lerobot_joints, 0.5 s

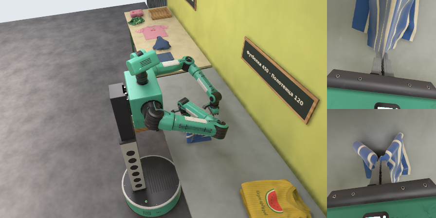R joints 75 17 -104 126 -118 86 109, 351 -2 956, 10 0 -100, -6 100 -1, 2. L joints 84 16 -107 87 90 -72 -105, 564 11 939, -10 -1 -100, -6 100 0, 3. Torso joints 760. Base. Camera -40 -1236 2297, 13 73 -68, 97 -23 -6
{"right_j1.pos": 74.8, "right_j2.pos": 17.2, "right_j3.pos": -104.3, "right_j4.pos": 125.5, "right_j5.pos": -118.3, "right_j6.pos": 86.1, "right_j7.pos": 108.7, "right_grip.pos": 2, "left_j1.pos": 84.0, "left_j2.pos": 15.7, "left_j3.pos": -107.4, "left_j4.pos": 86.8, "left_j5.pos": 90.5, "left_j6.pos": -71.9, "left_j7.pos": -105.4, "left_grip.pos": 3, "t1.pos": 759.6, "forward.pos": 0.0, "left.pos": 0.0, "turn_left.pos": 0.0}

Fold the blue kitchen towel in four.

{"right_j1.pos": 78.8, "right_j2.pos": 16.4, "right_j3.pos": -98.5, "right_j4.pos": 128.1, "right_j5.pos": -110.8, "right_j6.pos": 90.2, "right_j7.pos": 111.9, "right_grip.pos": 1, "left_j1.pos": 88.7, "left_j2.pos": 16.3, "left_j3.pos": -105.4, "left_j4.pos": 89.5, "left_j5.pos": 94.3, "left_j6.pos": -75.6, "left_j7.pos": -107.3, "left_grip.pos": 4, "t1.pos": 756.0, "forward.pos": 0.0, "left.pos": 0.0, "turn_left.pos": 0.0}
